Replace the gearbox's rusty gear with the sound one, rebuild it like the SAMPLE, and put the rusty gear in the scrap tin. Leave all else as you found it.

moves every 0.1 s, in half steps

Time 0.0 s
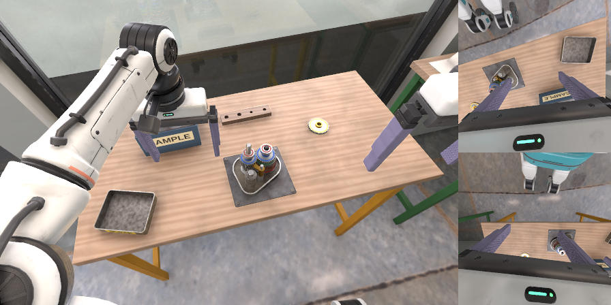C556 R574597306500600500400500492128e645542283 L470618326500600500400500492128e454556253

hold
B502500506
B505500521
B510500539
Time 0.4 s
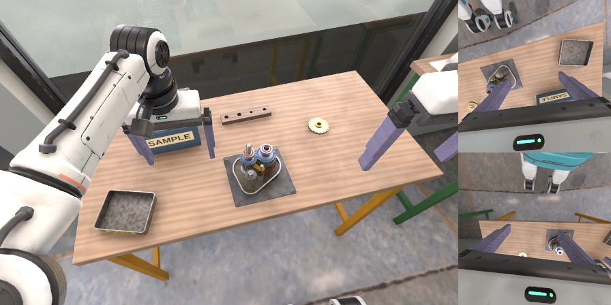C556 R571597307500600500401500487128e643542286 L466618323500600500401500487128e453556251

L496502499 B513501551
R497500500 B514501553
L498500499 B512500546
B508500532
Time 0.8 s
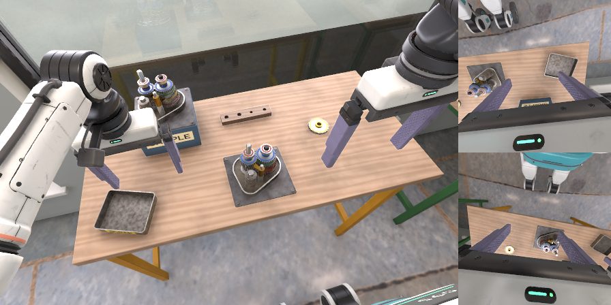C556 R555597311500600500404500473128e630542302 L449618312500600500404500473128e447556238

hold
R503500500 L503498502
hold
L502500501
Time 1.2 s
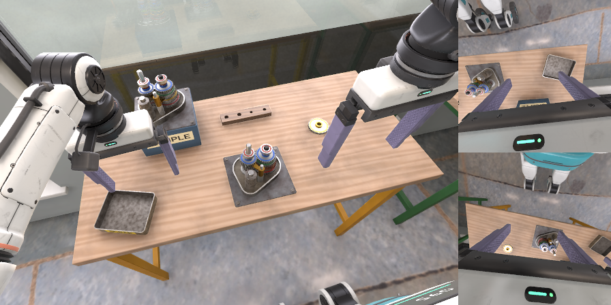C556 R555597311500600500404500472128e628542304 L448618311500600500404500472128e447556236

hold
hold
R500500500
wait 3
L498500499
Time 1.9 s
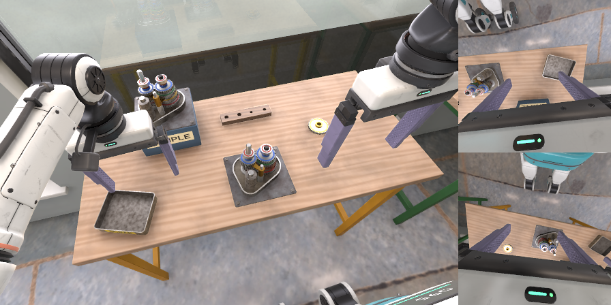C556 R555597311500600500404500472128e628542304 L448618311500600500404500472128e447556236

L495498496500498500500
L492494491501494498500
L488492486503490500500
L483490482503488500500e496496475
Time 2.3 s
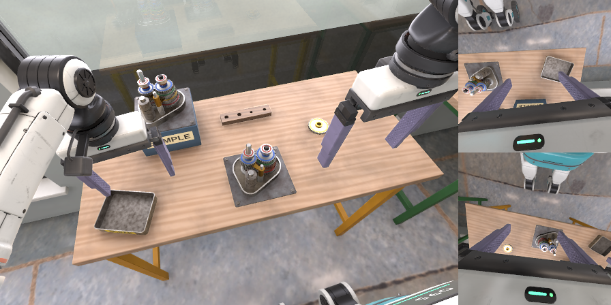C556 R554597311500600500404500472128e628542304 L446617309500600501406501467128e446557234

L478488479502486497500e496494472
L476488475504484495500e494498465
L476490469504482495500e492500461
L476490465505480494500e491504456
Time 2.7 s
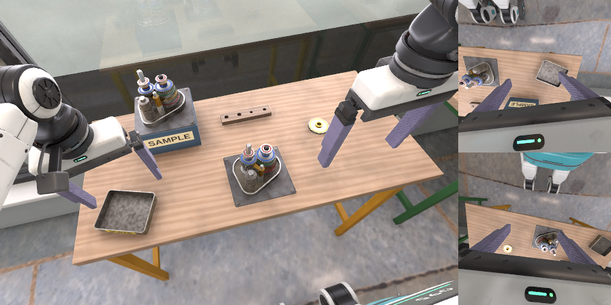C556 R554597311500600500404500472128e628542304 L441615303504600505411505455128e445556226

L476490462506478492500e490506453
L474494461506476492500e490510450
L478496459506476489500e490514450
L484500458506474485500e490518447
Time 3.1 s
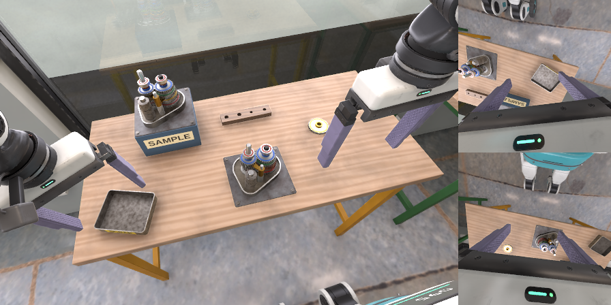C556 R555597311500600500404500472128e628542304 L436613295509599510420513442128e442558215

L488504459506474482500e490524447
L493508462506476482500e490530450
L501512466506476479500e489536452
L510516470505476476500e489542454
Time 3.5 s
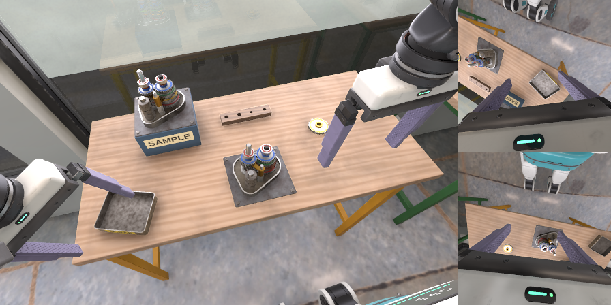C556 R555597311500600500404500472128e628542304 L435615286522595519438529428128e440565203

L518520476505480474500e488548459
L526522482504482471500e488554466
L534520491506484469500e488556476
L546520499504488468500e490560480
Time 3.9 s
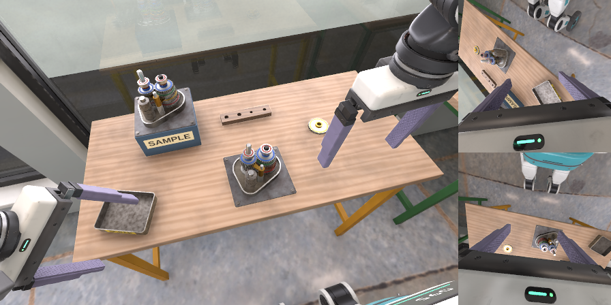C556 R555597311500600500404500472128e628542304 L442620283540587528456545422128e437578195

L557518508502492467500e489564492
L565514514502496467500e488568503
L572508521501500466500e488568516
L578504529499502464500e490570530
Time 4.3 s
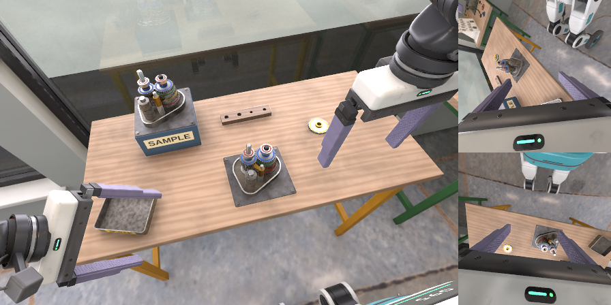C556 R555597311500600500404500472128e628542304 L457622287560574530471555422128e434592196

L581500538498502463500e487574548
L580496550492504464500e491570566
L576496562487504468500e495564586
L573502570480502473500e502554601
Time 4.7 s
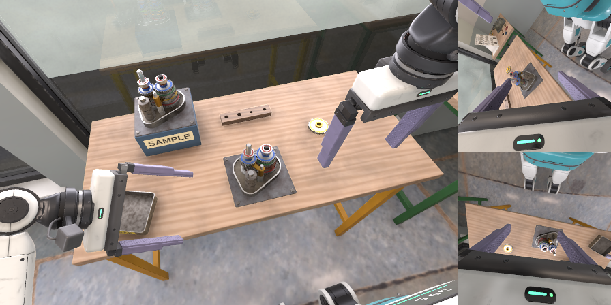C556 R555597311500600500404500472128e628542303 L474622298578558523484554417128e433607210

L568512573473498480500e510544607
L565516576470498487500e517528610
L565520576467498498500e524514611
L566522575465496506500e530498610
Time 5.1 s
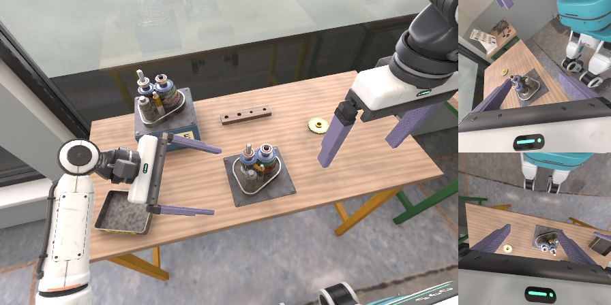C556 R554597311500600500404500472128e628542304 L489626315582557509488533406128e436614235

L567522570465494514500e536488605
L568518566467494520500e543476600
L567516560471494526500e548464596
L563512552473492530500e552458587
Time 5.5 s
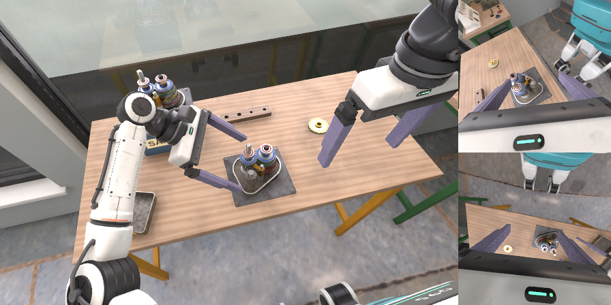C556 R555597311500600500404500472128e628542303 L504630329571570496488506401128e446609258

L557506548478490533500e555454576
L550502543481488536500e558450569
L543500540485486536500e557448558
L536496535490484537500e555444546
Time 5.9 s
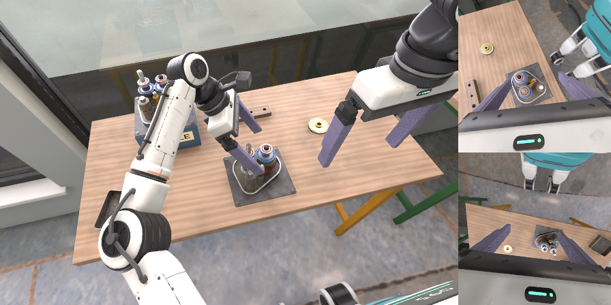C556 R555597311500600500404500472128e628542304 L514630338550586490498490401128e460598274

L529492532494484538500
L523488530497484538500
L517484528499482534500
L512482524500482533500e552452521
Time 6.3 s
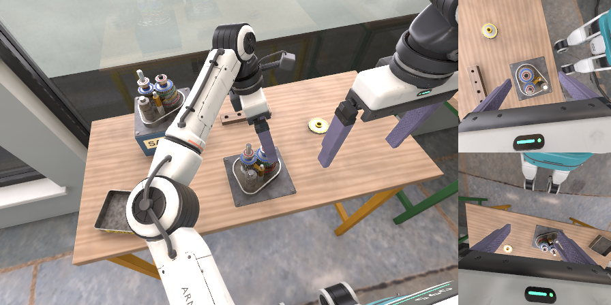C556 R555597311500600500404500472128e628543303 L519628344526596493515488402128e472587282

L509482522503484530500e546454515
L508482519505486526500e542462511
L505482516506488522500
L503482512506490519500
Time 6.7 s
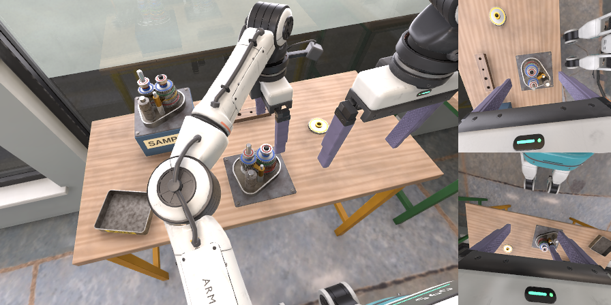C556 R555597311500600500404500472128e628542304 L521623348508600498526496404128e482578285

L501486508504492515500
L501488508503494510500
L501492506502496507500
L500496503502498504500
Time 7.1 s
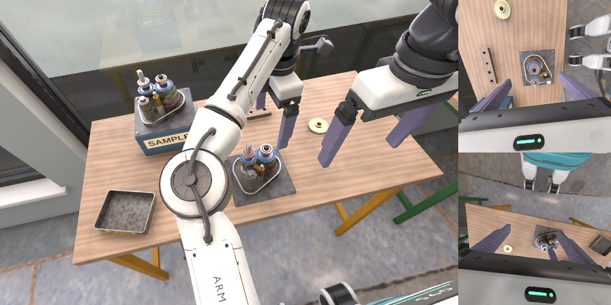C556 R555597311500600500404500472128e628542304 L521621349500600500531500405128e487575286

hold
hold
R513500502 L500512500
R530500507 L500526500
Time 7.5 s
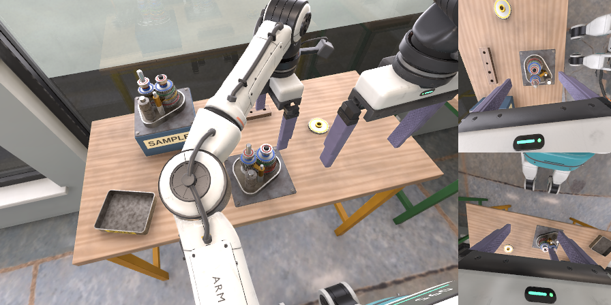C556 R556597312500600500404500472128e629543304 L521622349500600500531500405128e486576286

R555500514 L500548500500498500500
R578500519 L500564500500498500460e478528499
R595500524 L500570500500500500460e480532500
R602500524 L501566498500500500460e483530500
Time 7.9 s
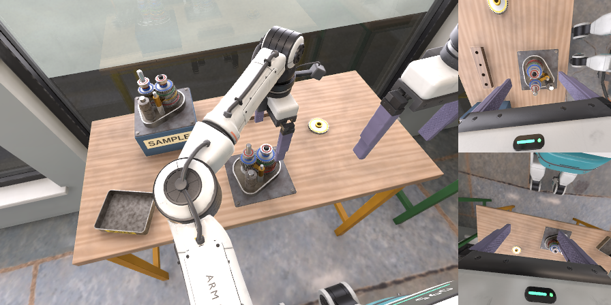C556 R574597316499600500404499472128e644546304 L521637349500600500531500405128e483582286

R600502527497504498500 L500550500
R593506530495508496500e567528490 L500530500500500500460
R572514531491512496500e545524494 L500518500500502500471
R546518532488516496500e519520504 L500510500
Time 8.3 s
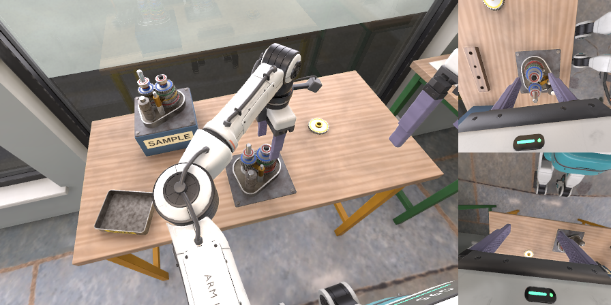C556 R592599322500600495402499479128e659552302 L521643349500600500531500405075e481586286

R519524534484522495500e495516516
R499528534478526496500e478514523 L499502502
R485532534477528498500
R478532533478528499463
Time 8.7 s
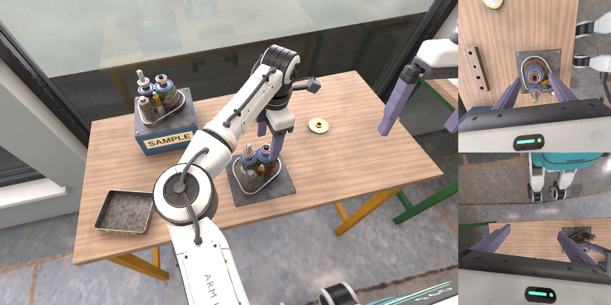C556 R592605330500598478400500499128e656556307 L521643349500600500531500405075e481586286

R475532534478528499500
R475532534477530500500
R475532534478530503500
R473532532478528506500
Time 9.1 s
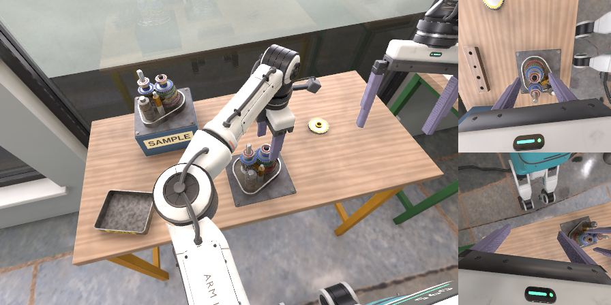C556 R586612337492592462402500521128e648561313 L521643349500600500531500405075e481586286

R473532532480528507500
R474532535480530507500
R475532536480530507500
R475532536480530510500e481532518
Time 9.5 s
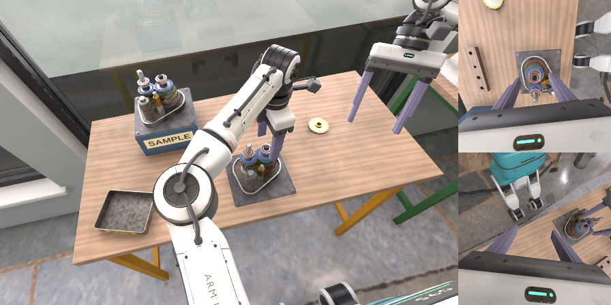C556 R580619345477584451409500542091e642569319 L521643349500600500531500405075e481586286

R475532536482528511500
R475532536482528511500
R474534535480530513500
R474532538482530514500
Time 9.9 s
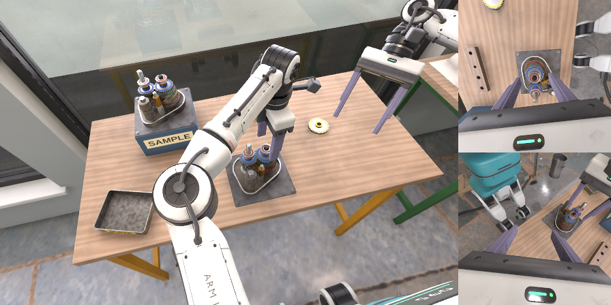C556 R575626353458573446421500561091e638578323 L521643349500600500531500405075e481586286

R474532538484528515500
R475532536484530515500
R477532538484530518500
R476532539486530519500
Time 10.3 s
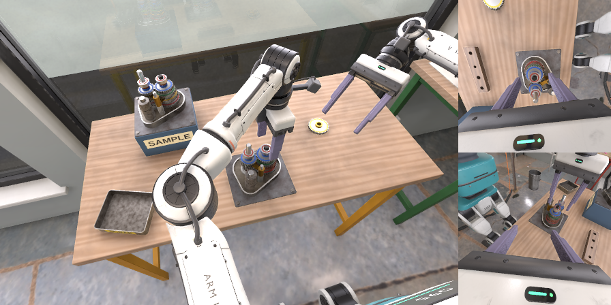C556 R569633361438560449436500577091e637589325 L521643349500600500531500405075e481586286

R469536534487530518500
R461538526488528519500
R448542513490524517500
R434546498491520516500
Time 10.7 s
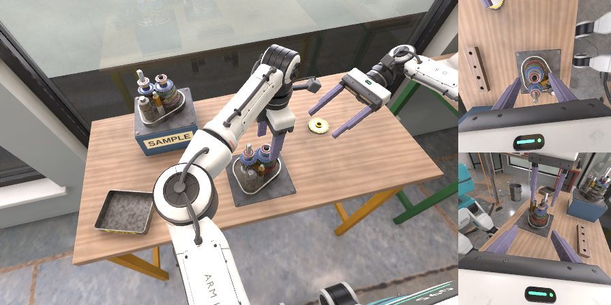C556 R559642366422546458452500588091e639598325 L521643349500600500531500405075e481586286

R422546481493516512500e516528495
R417546468496512509500e511520496
R417542460498508506500
R424538461499504504500
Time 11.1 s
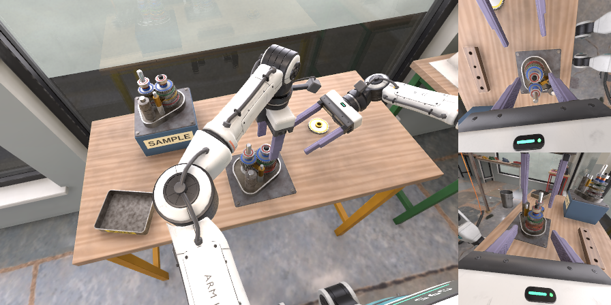C556 R541652359416539463460500591091e640604325 L521643349500600500531500405075e481586286

R440528470499502504500
R458520479
R477512488
R489506492500502500500
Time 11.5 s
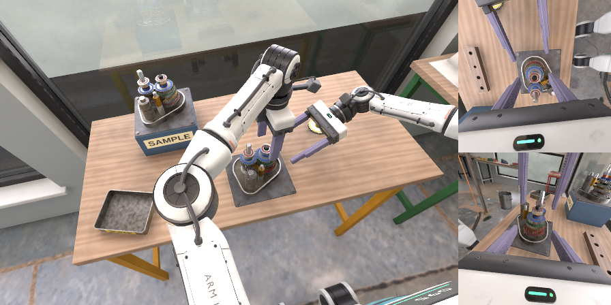C556 R534656355415538463460500592091e637608325 L521643349500600500531500405075e481586286

R495502496
R497502500
hold
hold
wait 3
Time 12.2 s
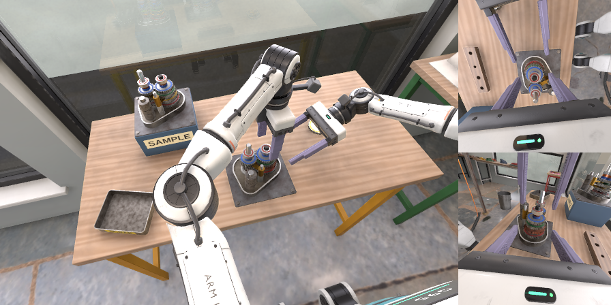C556 R533656354415538464461500592091e637608325 L521643349500600500531500405075e481586286

R492502497 L500512500
R482506491 L498526499501498498500
R465512484500500503500 L497542500
R453514480 L497550500
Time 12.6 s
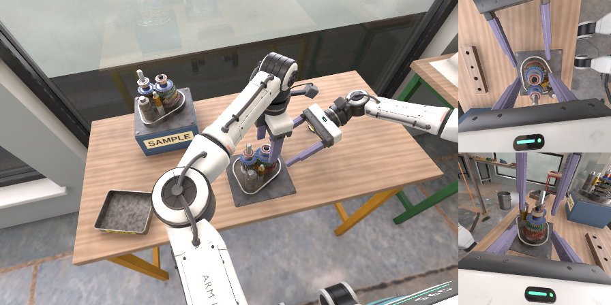C556 R529657353415537464461500592091e635609325 L520649349500600501532501405075e479589286

R452516481 L500540500
R460514483 L500526500500500500460
R472510487e478500503 L500514500500500500460
R485506494500500500460 L500508500500500500460
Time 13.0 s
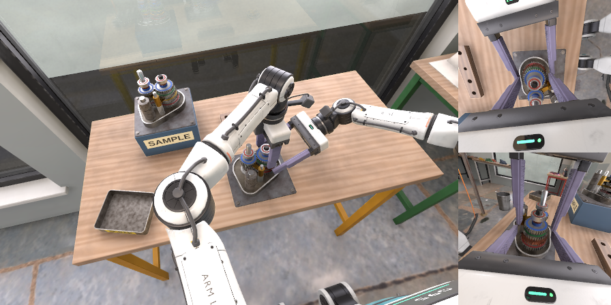C556 R520660349414537464461499592091e630611325 L520655349500600501532501405075e479592286

R491502498500500500460
R496502499500500500460 L500500500500500500460
L500500500498500499490
R500500500500500500460 L500500500500500500490
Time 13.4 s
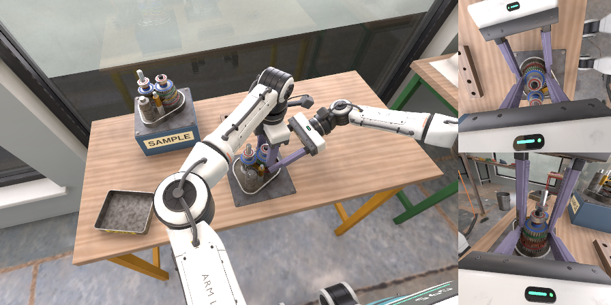C556 R519661349414537464461499592068e629611325 L520655349501600500532500405056e479593286

R500500500500500500490 L500500500500500500490
R500500500500500500490
R500500500500500500490
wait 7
L501494498
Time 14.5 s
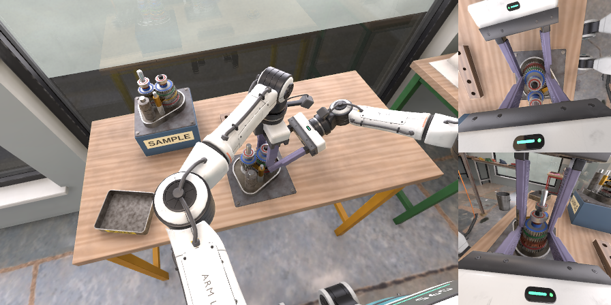C556 R519661349414537464461499592068e629611325 L520655349501600500532500405056e479593286

L501484498
L500468500
L500454500
L500448500
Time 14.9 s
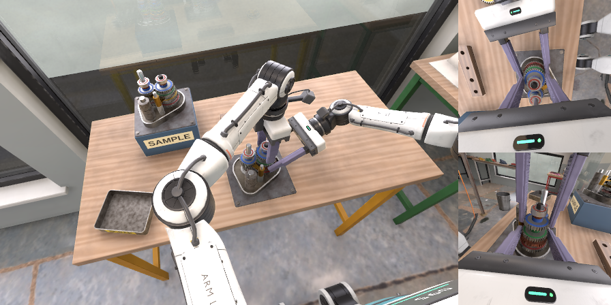C556 R519661349415537464461499592068e629611325 L520651349501600500532500405056e479591286

L500440500e510466503
L500440500e510464500
L501442498e512468501
L501444498e511474498
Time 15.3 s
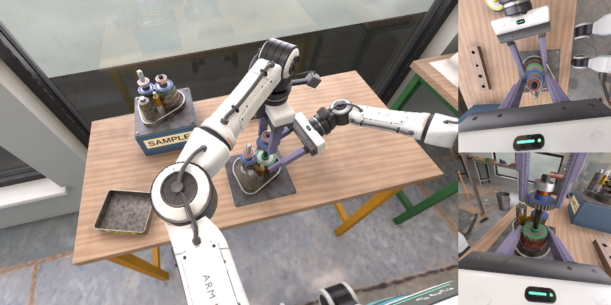C556 R519661349414537464461499592068e629611325 L520639349501600500532500405056e481584286

L500446500e513474500
L500452500e513476500
L500462500e512482501
L500474500e509488502
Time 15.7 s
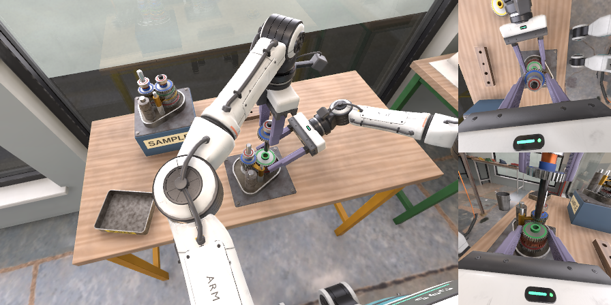C556 R519661349414537464461499592068e629611325 L520629349501600500532500405056e483579286

L500484500e504490498
L500490500e503494500
Le501494498
L501496498
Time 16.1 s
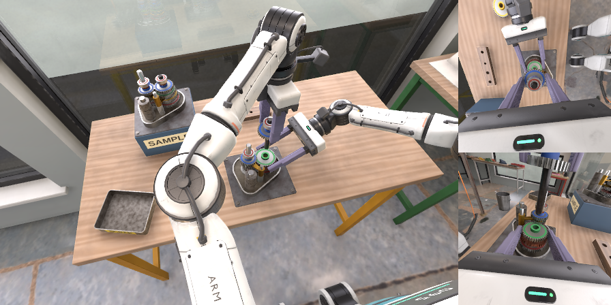C556 R519661349414537464461499592068e629611325 L520627349501600500532500405056e484578286

hold
hold
hold
R501498498
R504494498500498500500
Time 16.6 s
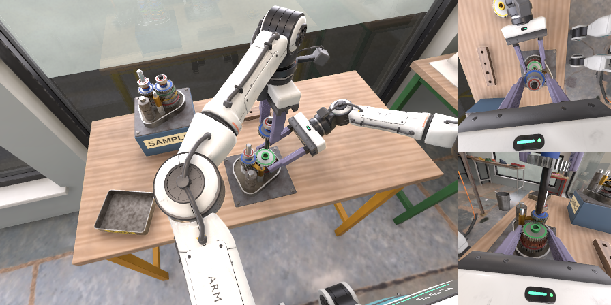C556 R519661348415537464461499592068e629611325 L520626349501600500532500405056e484577285

R512494494
R519494492500500500500
R524494485
R527494480
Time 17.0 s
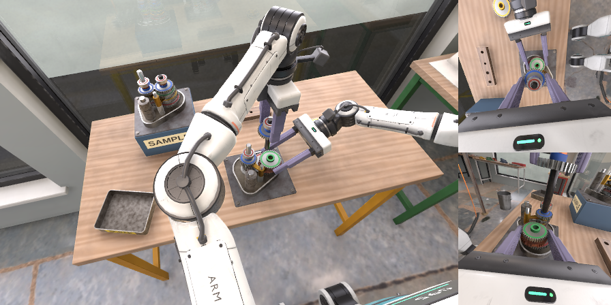C556 R523661346415538464460499592068e634610325 L520626349501600500532500405056e484577285

R525494476
R522496477
R521496486
R522496497
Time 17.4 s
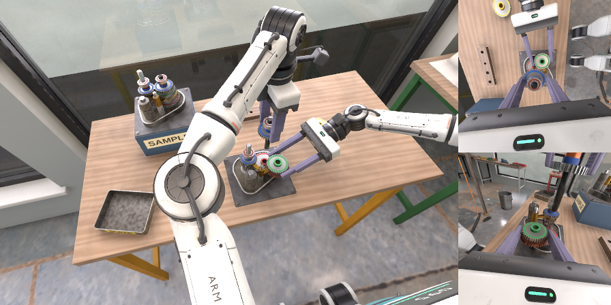C556 R528661342415538464460500592068e641609324 L520626349501600500532500405056e484577285

R528496506
R535496514
R541496516500504500500
R543498512500508500500
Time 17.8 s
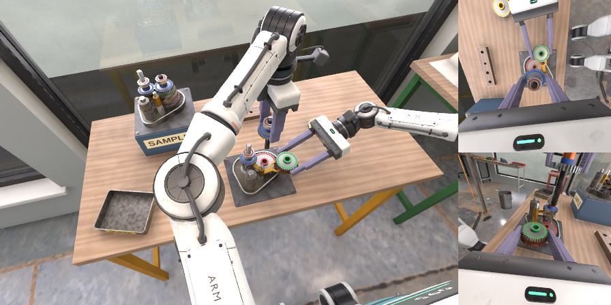C556 R536661345414538465462500593068e646609323 L520626349501600500532500405056e484577285

R539498504499510502500
R534498498499512502500
R534498495499516502500
R536498495500518500500e559486474
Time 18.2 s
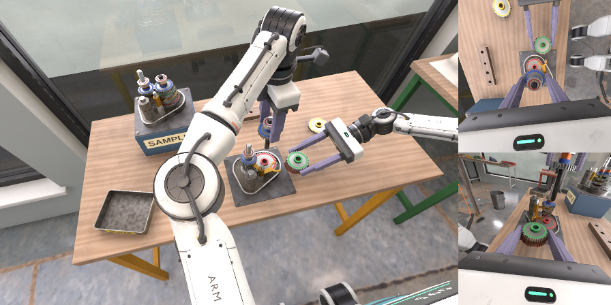C556 R543661345411538473471500596068e657608319 L520626349501600500532500405056e484577285

R536498495500518500500e550490477
R531500496499516502500e541494478
R524506495499512502500e532502481
R518516496500508500500
